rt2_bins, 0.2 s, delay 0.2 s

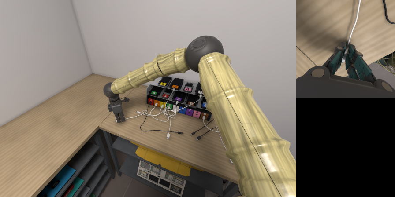R 719 193 28, 2 -8 -100, -95 -31 0, 11. Base. Head 1 38. Camera 138 2 649, 79 1 -61, 2 -100 0

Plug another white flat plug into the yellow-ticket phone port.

0 121 97 152 128 128 94 255 128 128 128 128 128
